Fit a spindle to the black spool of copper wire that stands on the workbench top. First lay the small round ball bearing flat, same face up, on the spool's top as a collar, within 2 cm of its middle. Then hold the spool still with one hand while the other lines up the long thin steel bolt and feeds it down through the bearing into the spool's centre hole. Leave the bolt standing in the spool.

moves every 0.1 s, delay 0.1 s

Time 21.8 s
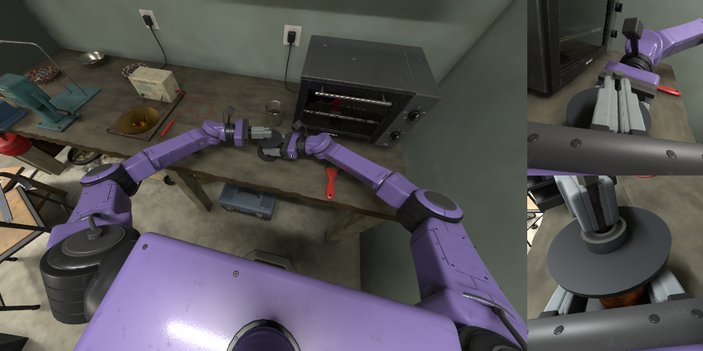C559 R504639367411534531533500594061e594598280 L508621366600502501501500400011e400602303

hold
hold
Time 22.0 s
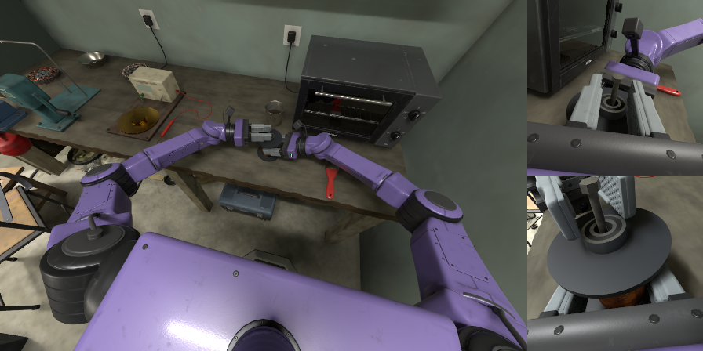C559 R504639367411534531533500594061e594598280 L508621366600502501501500400032e400602303

L497498500
L493495500
L484488500
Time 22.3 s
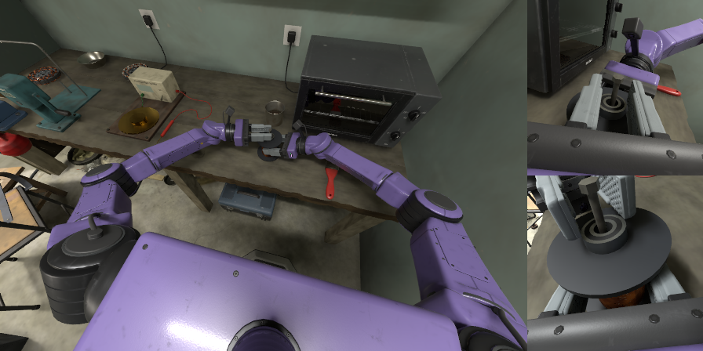C559 R504639367411534531533500594061e594598281 L508621366600502501501500400032e400602303

L475480499
L464471499
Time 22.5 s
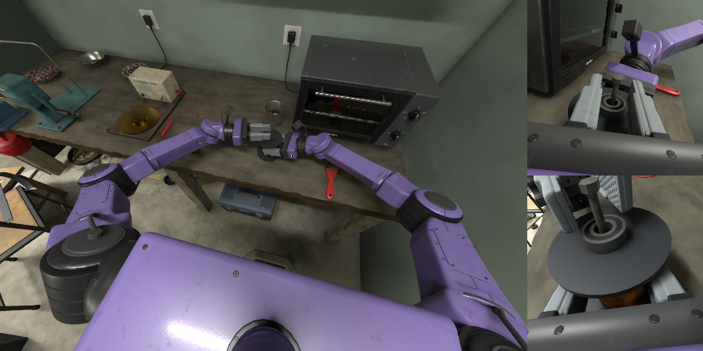C559 R504639367411534531533500594061e594598280 L506620366600502501501500400032e399601302

L457463499
L453458499
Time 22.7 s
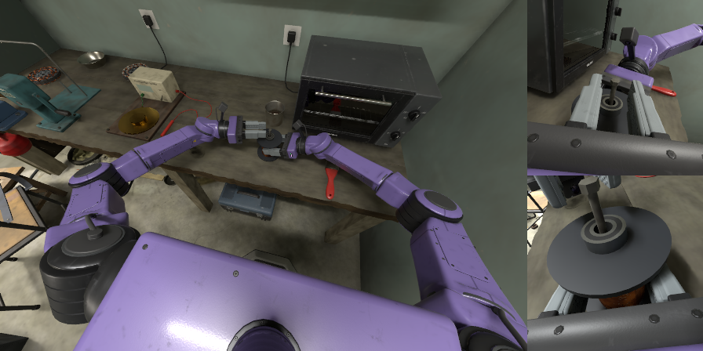C559 R504639367411534531533500594061e594598280 L501616366600502501501500400032e395599301

L454458499
L462465499
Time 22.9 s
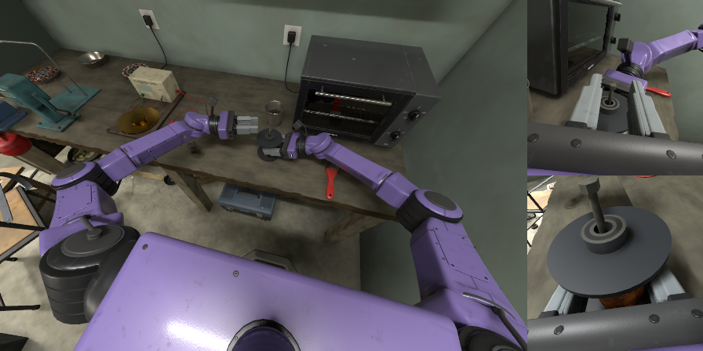C559 R504639367411534531533500594061e594598280 L494610366600502501501500400032e391594298

L472473500
L483484500
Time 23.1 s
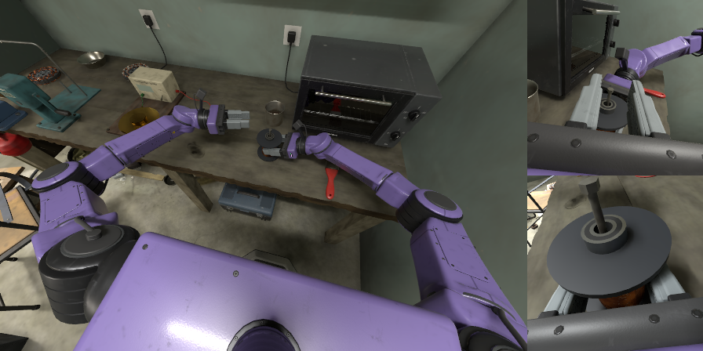C559 R504639367411534531533500594061e594598281 L487604366600502501501500400032e387591296

hold
hold
